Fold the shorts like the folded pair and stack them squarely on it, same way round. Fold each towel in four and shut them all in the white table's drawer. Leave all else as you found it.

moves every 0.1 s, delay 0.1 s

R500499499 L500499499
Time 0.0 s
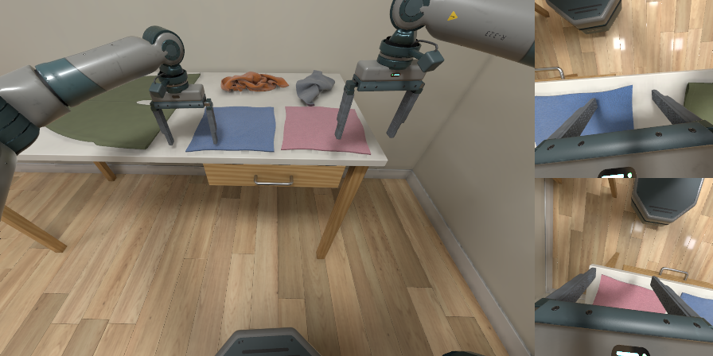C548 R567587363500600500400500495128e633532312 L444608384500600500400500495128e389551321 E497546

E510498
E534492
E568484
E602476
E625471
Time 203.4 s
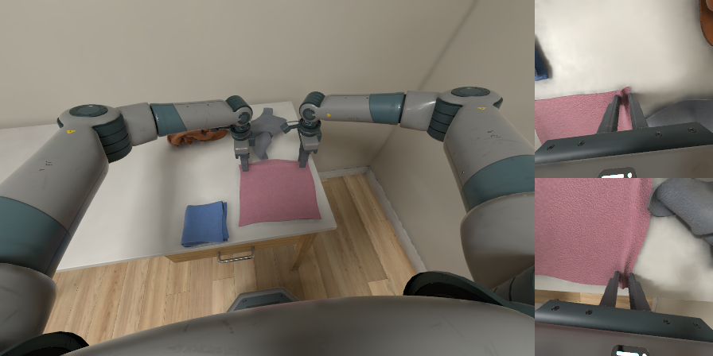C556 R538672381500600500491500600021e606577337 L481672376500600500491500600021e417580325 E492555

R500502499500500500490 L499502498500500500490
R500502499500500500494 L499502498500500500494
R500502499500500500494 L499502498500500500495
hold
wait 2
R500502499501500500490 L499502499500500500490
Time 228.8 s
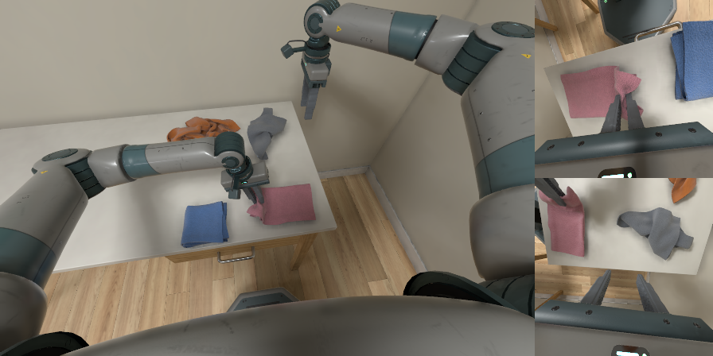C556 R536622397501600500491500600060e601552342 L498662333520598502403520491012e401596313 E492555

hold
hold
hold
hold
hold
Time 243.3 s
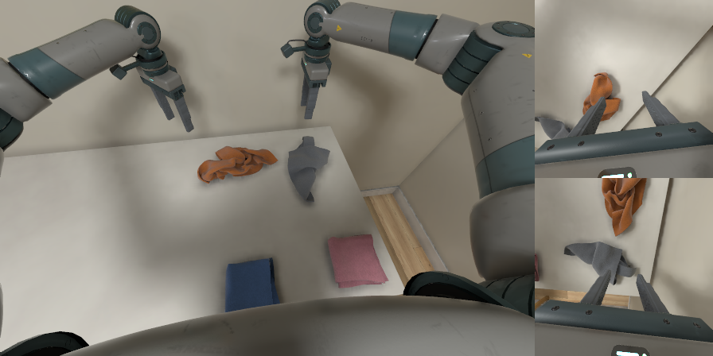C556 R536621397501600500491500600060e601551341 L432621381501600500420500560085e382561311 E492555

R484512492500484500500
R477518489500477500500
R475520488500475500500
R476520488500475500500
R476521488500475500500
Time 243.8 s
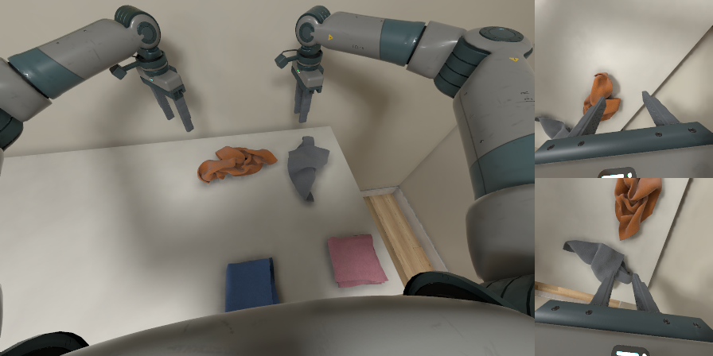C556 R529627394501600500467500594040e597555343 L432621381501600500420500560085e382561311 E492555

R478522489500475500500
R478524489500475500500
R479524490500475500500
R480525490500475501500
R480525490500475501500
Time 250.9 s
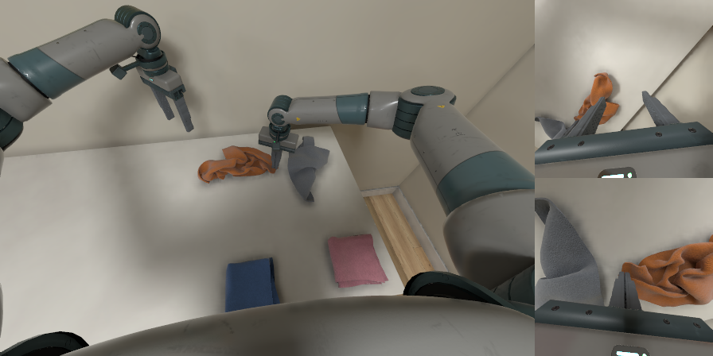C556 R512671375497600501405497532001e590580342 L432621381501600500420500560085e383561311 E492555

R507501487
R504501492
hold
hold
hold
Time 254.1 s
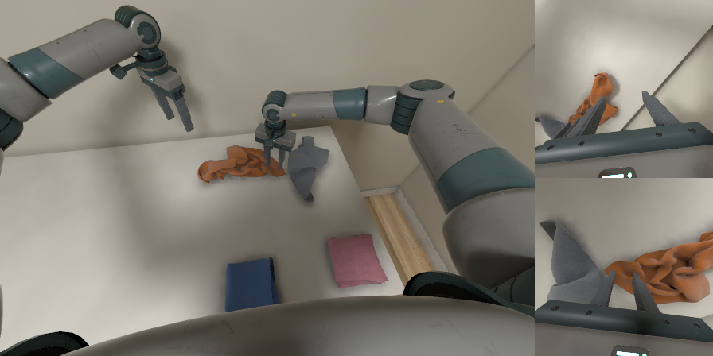C556 R510666373500600500408501539036e588578343 L432621381501600500420500560085e383561311 E492555

R514505493501503500500
R510509494500503500500
R505512496500503501500
R502510498
hold
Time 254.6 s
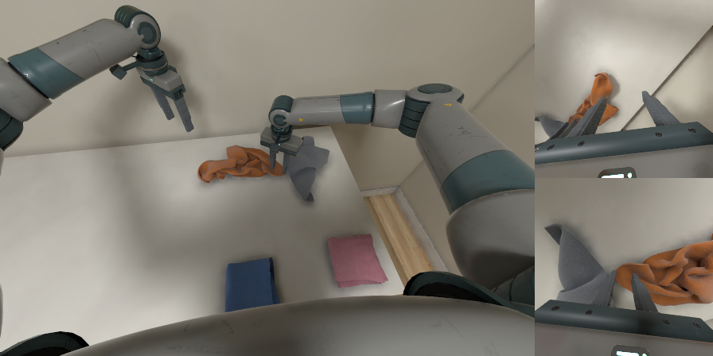C556 R515670371500600500409500542036e592580342 L432621381501600500420500560085e382561311 E492555

hold
hold
hold
R500501499
hold
R500502499
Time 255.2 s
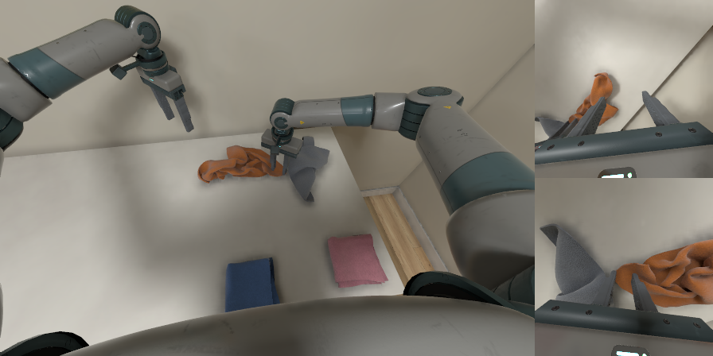C556 R515671371499600500410499543036e592580342 L432621381501600500420500560085e383561311 E492555

hold
R501502499
hold
R501502499
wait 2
R501502499500501499490
R501502499500501499490
R501502499500500499490
R501502498500500499490
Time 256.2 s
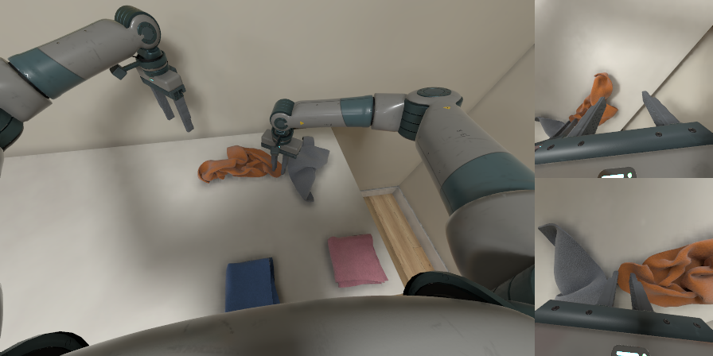C556 R515671371499600501410499543026e592580342 L432621381501600500420500560085e383561312 E492555

R501502498499500500490
R501502498499500500490
R501502498499500500492
R501502498500500499493
hold
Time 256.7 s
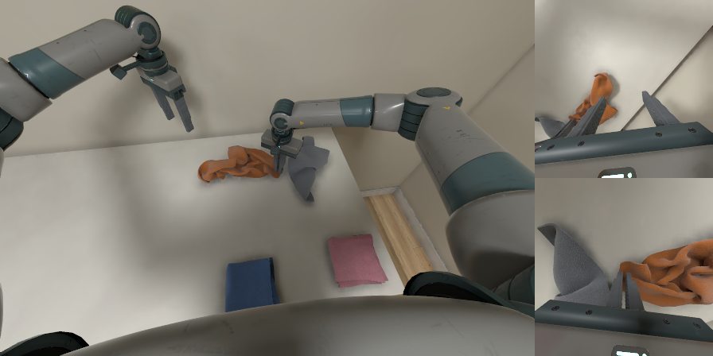C556 R514671371499600500410499543005e592581342 L432621381501600500420500560085e383561312 E492555

R502503498500500499495
hold
hold
hold
hold
hold
hold
R501503498
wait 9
R501494499
R502490498
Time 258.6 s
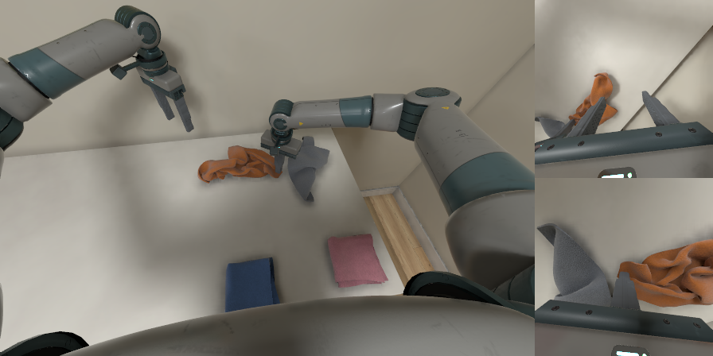C556 R514671371500600501410499543000e592580342 L432621381501600500420500560085e383561312 E492555

R502490499
R501493499
R500496499
hold
hold
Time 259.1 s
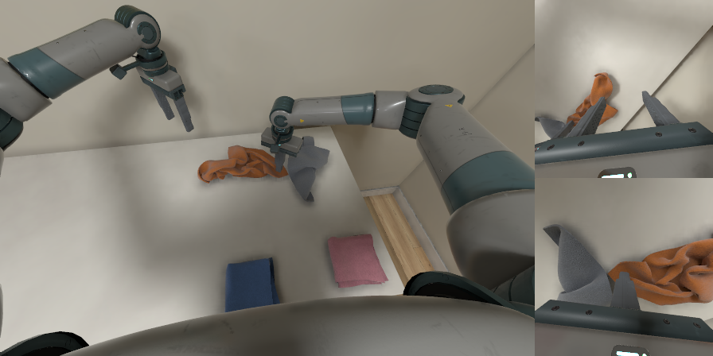C556 R515669371500600500410500543000e592579342 L432621381501600500420500560085e382561311 E492555

hold
R500497499500508500540
R500495499500515500540
R500494499500522500540
R500494499500523500515
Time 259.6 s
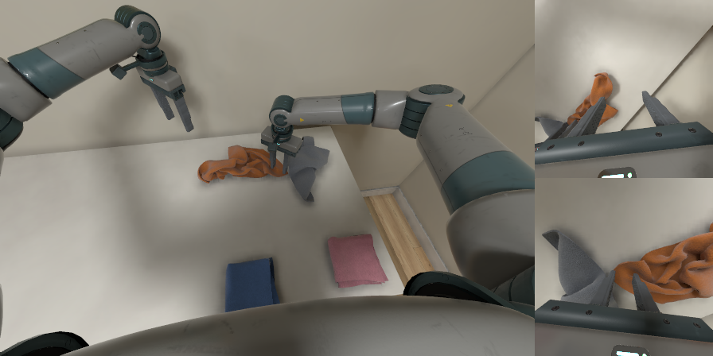C556 R515668371500600500416500555053e592579342 L432621381501600500420500560085e383561311 E492555

R499494499500524500500
R499493500500524500500
R498493500500524500500
R498493500500524500500
R498494499500524500500
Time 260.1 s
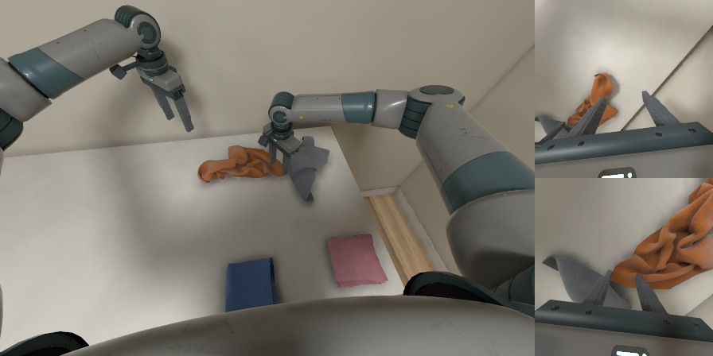C556 R514665371500600500440500580055e592579342 L432621381501600500420500560085e383561311 E492555

R498494500500524500500
R498494500500524501500
R498494500500524501500
R498495500500524500500
R497495500500524500500
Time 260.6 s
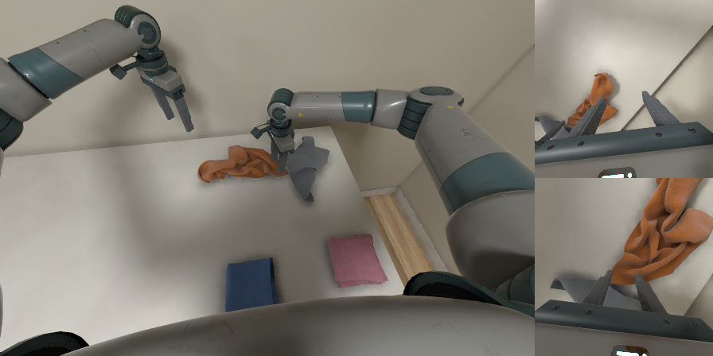C556 R513663371500600500470500595055e592580342 L432621381501600500420500560085e383561311 E492555

R496495501500524500500
R496495501500524500500
R496495501500524500500
R496495501500524500500
R496496501500524500500
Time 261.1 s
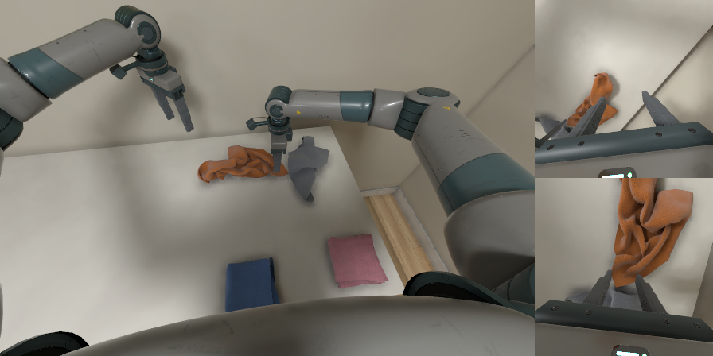C556 R511662372500600500504500600055e590581342 L432621381501600500420500560085e383561311 E492555

R495496501500524500500
R495497501501524500500
R495497500501523500500
R497498500500516500500
hold
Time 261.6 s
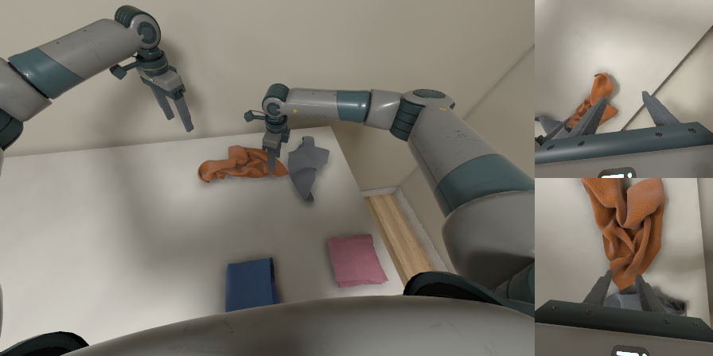C556 R509661373500600500536500593055e588582342 L432621381501600500420500560085e383561311 E492555

R500499499500503500500
hold
hold
hold
R506504498500500500495
R512509496500501500500
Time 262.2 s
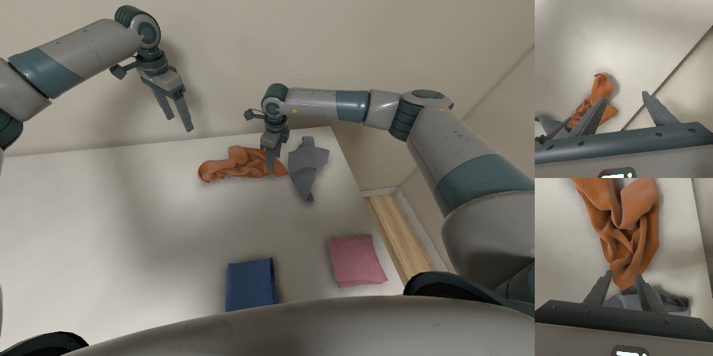C556 R509661373500600500539500592055e588582342 L432621381501600500420500560085e383561311 E492555

R516514495500502500500
R515516495500503500500
R512519496500503500500
R509519497500503500500
R505515497
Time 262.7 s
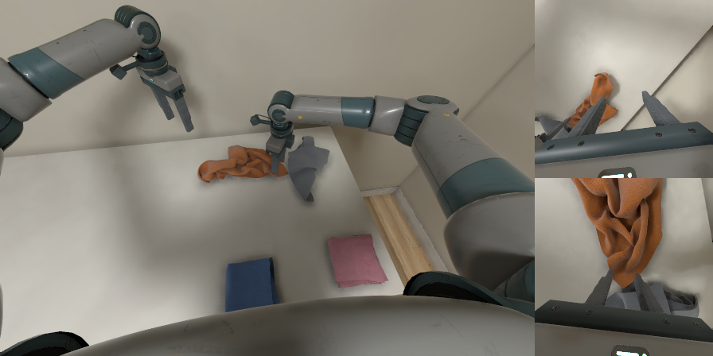C556 R514667371500600500542500591050e593586340 L432621381501600500420500560085e382561311 E492555

hold
hold
hold
hold
R500500499
R500501499
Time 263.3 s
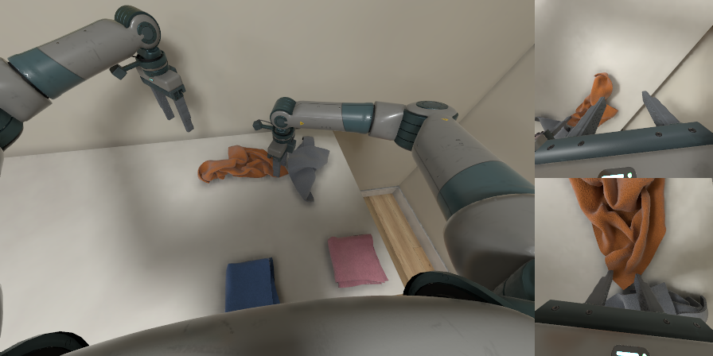C556 R515670371500600500543500590050e593587339 L432621381501600500420500560085e383561311 E492555

R500502499
R501502499
R501503499
R501503499
R500503499
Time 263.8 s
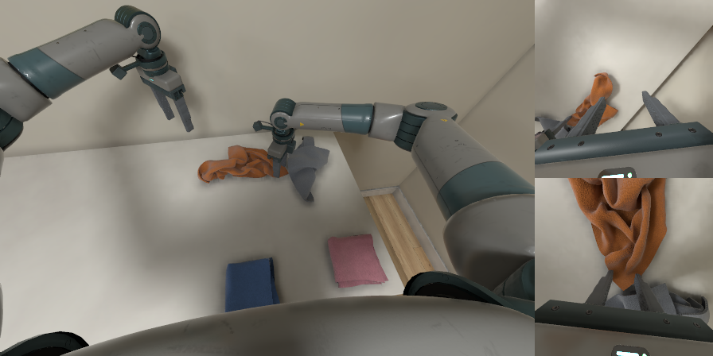C556 R515671371500600500543500590050e593588339 L432621381501600500420500560085e383561311 E492555

R500503499
hold
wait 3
R500502498500500500490
R500502498500500500490
R501503499500500500490
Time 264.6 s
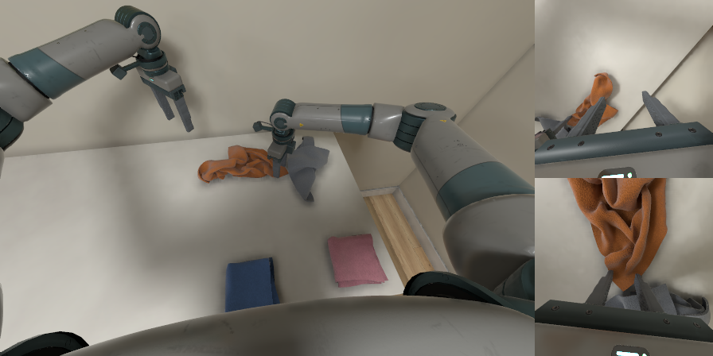C556 R515672371500600500543500590040e593588339 L432621381501600500420500560085e383561312 E492555

R501503498500500500490
R501502498500500500490
R501502498500500500490
R501503498500500500490
R501503499500500500490
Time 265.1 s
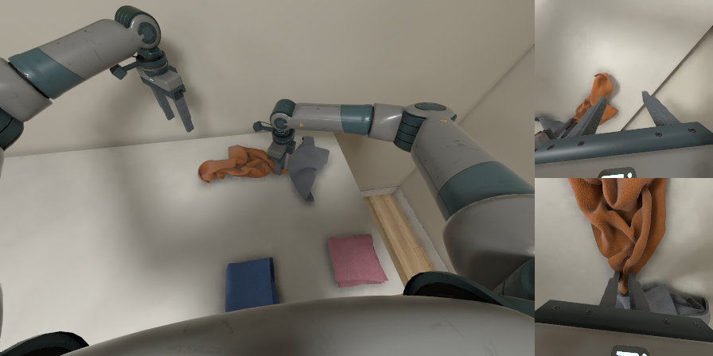C556 R515672371500600500543500590019e593588339 L432621381501600500420500560085e383561312 E492555

R501503498500500500491
R501503498500500500494
R501503498500500500495
R501503498
hold
hold
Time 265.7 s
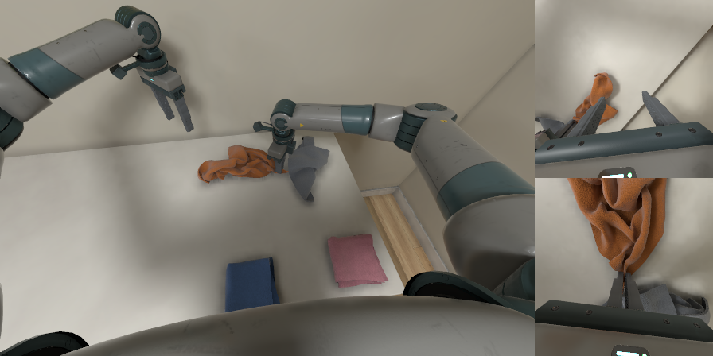C556 R515672372499600501543500590006e593588339 L432621381501600500420500560085e383561312 E492555

R501502498499500499490
hold
R501503498
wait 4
R501502498
hold
R501503498
hold
hold
R501502498
hold
R501503498
hold
hold
R497487497500499500500 L495497494501503498500
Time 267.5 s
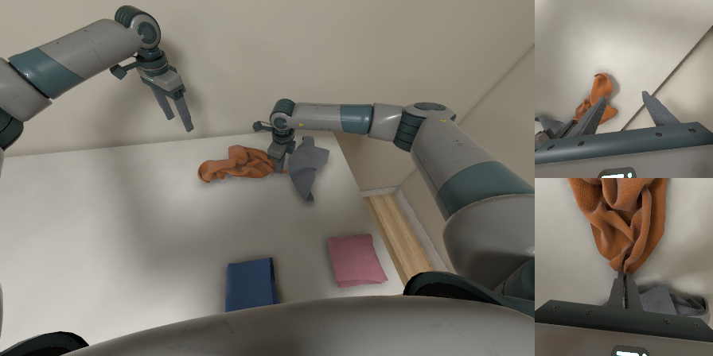C556 R515672372500600500543500590005e593588339 L432621381501600500420500560085e383561312 E492555

R492470496500498500500 L489495489502505496500
R488455496500497500500 L484493484503507495500
R485448496500497500500 L482492481504508494500
R485448495500497500500 L483492480504508494500
R485449495500497500500 L484493480503508494500
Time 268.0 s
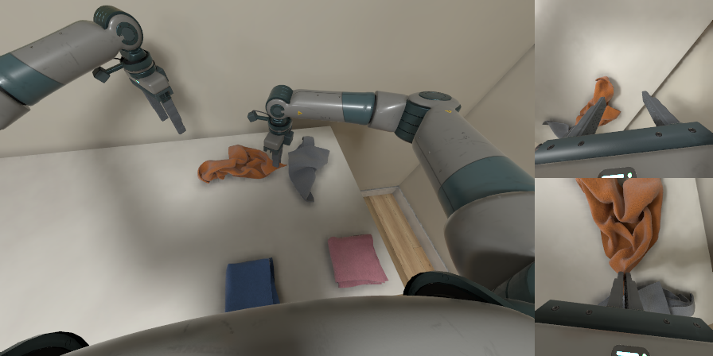C556 R511656370500600500540500592005e591580342 L427619375507600504426503567085e373562304 E492555

R484450495500497500500 L485493481503508494500
R482451495500496500500 L485492481503509494500
R480451493500496500500 L486492480503509494500
R479452491500496500500 L486492479504508494500
R478452490500497500500 L486492479504508494500
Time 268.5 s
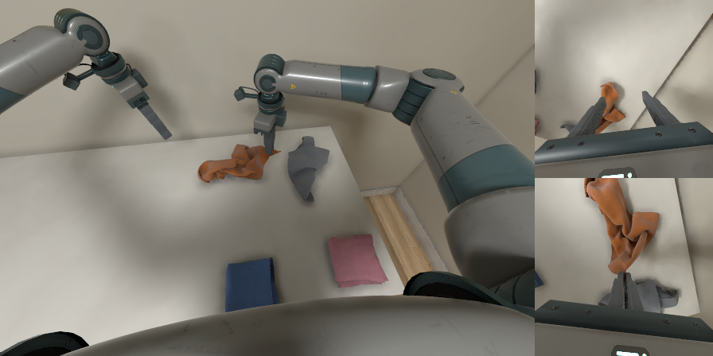C556 R503636368500600500535500594005e586570345 L421616368516598507435505576085e363563293 E492555

R478453489500497500500 L487492478503508494500
R478454489500497500500 L488491479503508494500
R478454489500496500500 L488492478503508495500
R480453489500496500500 L489492478503508495500
R481452488500496500500 L489492477503508494500
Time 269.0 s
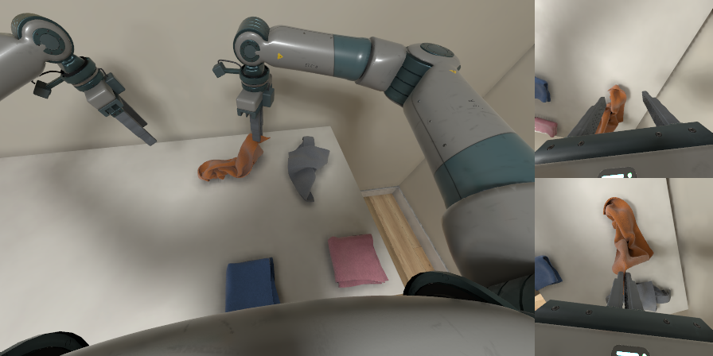C556 R494618364500600500531500595005e577560348 L415613359525596510444506583085e354564281 E492555

R484451488500496500500 L490491477503508494500
R486450488500496500500e482461501 L490491477504508494500
R490449489500496500500e486455499 L491491477504509494500
R493448490500496500500e489452497 L492491476503509494500
R495448490e492449494 L492491476503509494500
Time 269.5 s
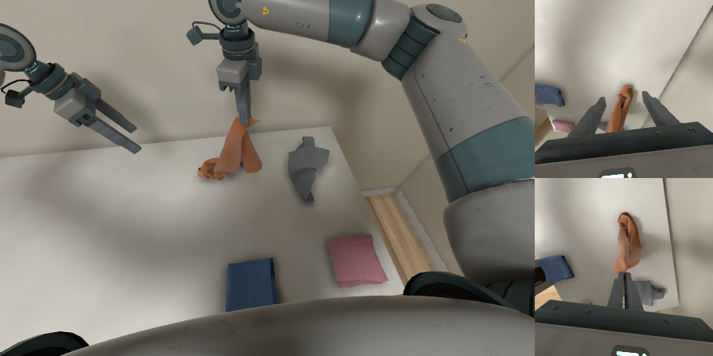C556 R488597360500600500526500597005e571544348 L411610350534593511455506589085e348564269 E492555

R496448490500497500500e492453493 L493491475503508494500
R497448490500496500500e492457492 L493492475503508494500
R497448489500496500500e493457490 L493491475503508494500
R497448489500496500500e493456488 L493492475503508495500
R498448489500496500500e493457487 L494491475504508494500
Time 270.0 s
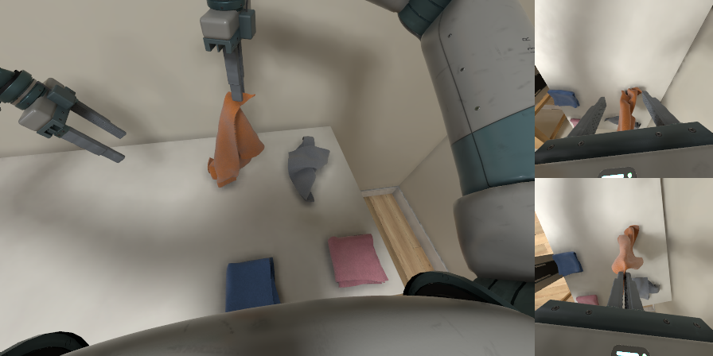C556 R486576356500600500522500598005e569524344 L407607341543589511466505594085e343564257 E492555

R499448489500496500500e494456484 L495491474504508494500
R500448489500496500500e494458483 L495491474504508494500
R500447489500496500500e494458482 L496491474503508494500
R501448489500496500500e494458480 L497491474503509494500
R502447489e494461480 L497491474503509494500
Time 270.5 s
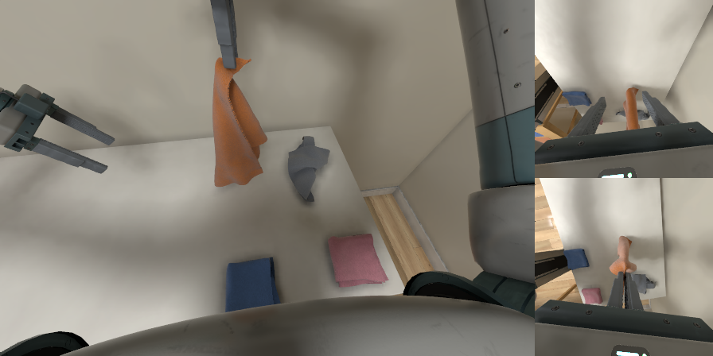C556 R485555352500600500516500599005e567506337 L405604330552585510478502597085e340562245 E492555

R502451489500497500500e494464479 L497492475503508495500
R502464491e495475485 L498494481502505496500
R502480495500498500500e496487492 L500496489501503498500
R502493498e498497498 L501498496
Re498501500
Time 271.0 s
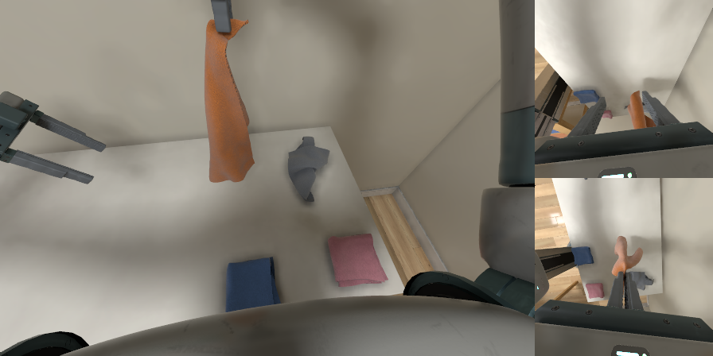C556 R486542350500600500514500599005e566496332 L404602324557582509485500599085e339561239 E492555

hold
hold
hold
hold
R502499497 L503498498
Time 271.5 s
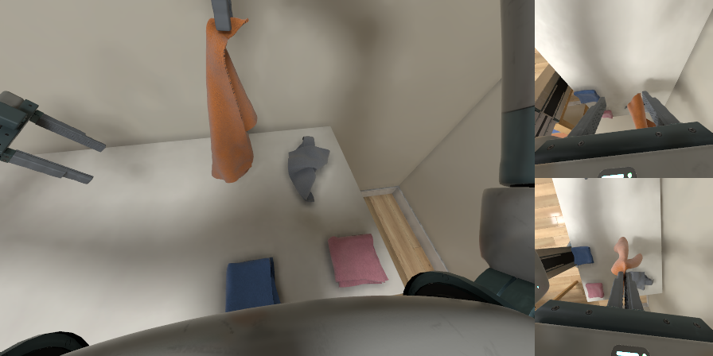C556 R486542350501600500514500599005e566496331 L404602324557582508485500599085e339561239 E492555

hold
hold
hold
L502499498
hold
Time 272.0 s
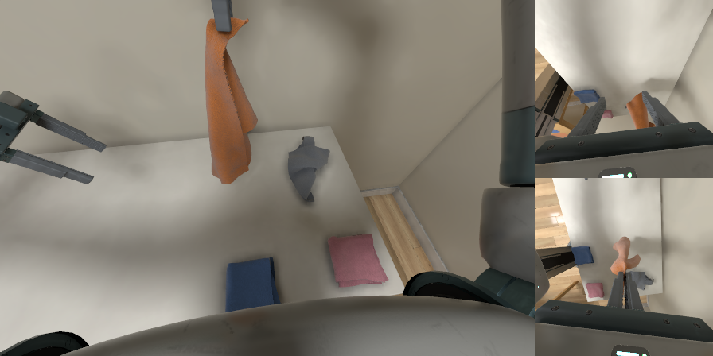C556 R486542349501600500514500599005e566496331 L404602324557582508485500599085e339561239 E492555

hold
hold
hold
hold
E501499
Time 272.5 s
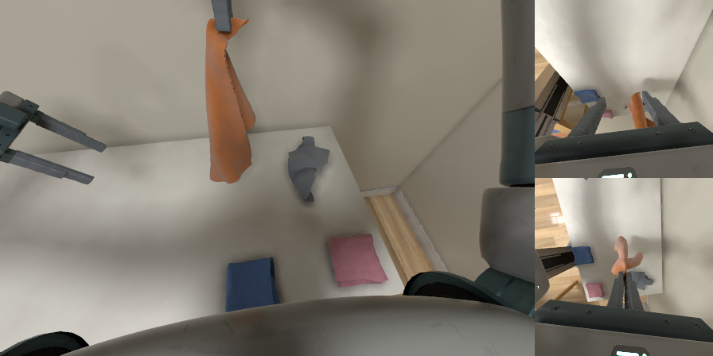C556 R486542349501600500514500599005e566496331 L405602324557582508485500599085e339561239 E492555

E508485
E519460
E529438
E532432
E524449
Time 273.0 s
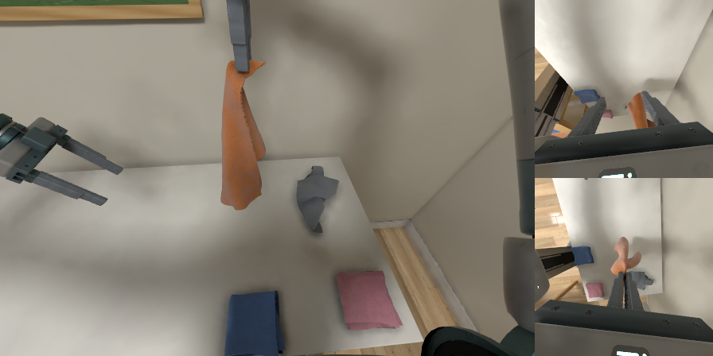C545 R497546349501600500523500597005e576500324 L414606331557582503495500600085e340565253 E497544

hold
hold
hold
hold
hold
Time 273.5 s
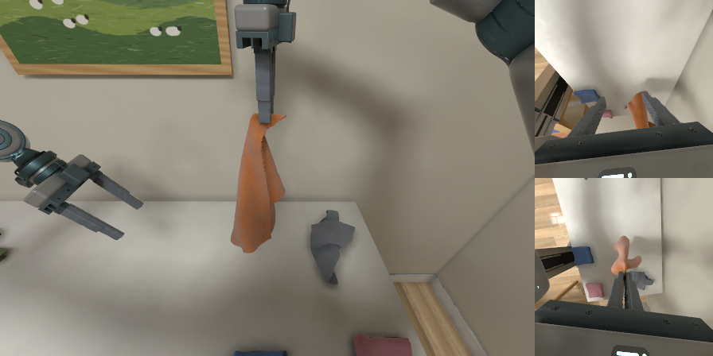C539 R503548349501600500528500596005e580502320 L419608335557582500500500600085e342568260 E500538

hold
hold
hold
hold
hold
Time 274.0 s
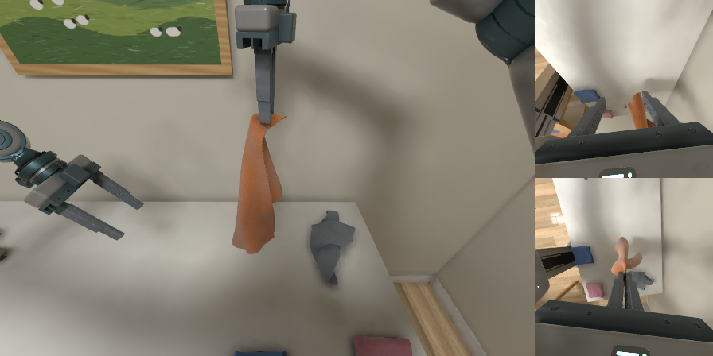C539 R503548349501600500528500596005e580502320 L419608335557582500500500600085e342568260 E500538

hold
hold
hold
hold
hold
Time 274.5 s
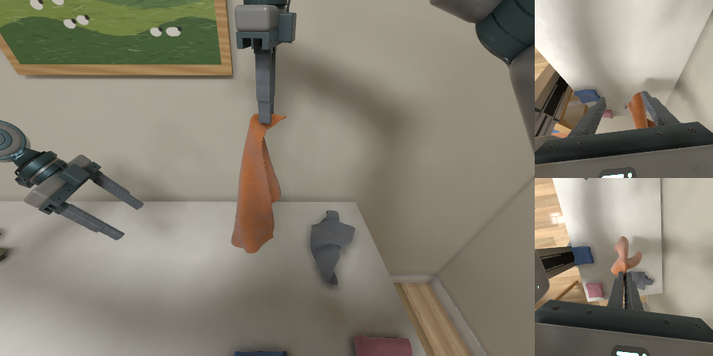C539 R503548349501600500528500596005e580502320 L419608335557582500500500600085e342568260 E500538

hold
hold
hold
hold
hold
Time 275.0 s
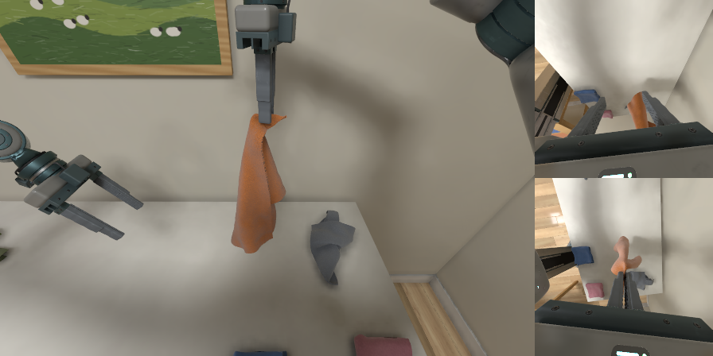C539 R503548349501600500528500596005e580502320 L419608335557582500500500600085e342568260 E500538

hold
hold
hold
hold
hold
